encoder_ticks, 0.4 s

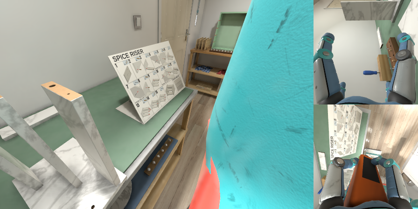R joints 75 120 -49 106 -60 111 49, 261 -521 540, 1 1 -100, -82 57 0, 38, tips 0 -28 121, 26 0 122, 0 23 122, -26 0 122. L joints 43 67 -93 80 45 57 66, 475 308 184, 55 -84 0, -58 -38 -72, 126, tips 0 86 115, 86 0 115, 0 -86 115, -86 0 115. Torso joints 621. Base. Head -57 37. Camera 123 -73 390, 43 -67 -60, -84 -54 0
2906,3413,1496,3258,1368,3312,2609,38,0,-28,121,26,0,122,0,23,122,-26,0,122,2541,2810,992,2953,2565,2699,2802,126,0,86,115,86,0,115,0,-86,115,-86,0,115,621,0,0,2048,1397,2466

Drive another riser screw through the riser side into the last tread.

2907,3417,1497,3259,1370,3313,2608,23,0,8,97,-21,1,77,0,-22,78,22,1,79,2541,2811,992,2955,2566,2699,2800,126,0,86,115,86,0,115,0,-86,115,-86,0,115,621,0,1,2040,1398,2466
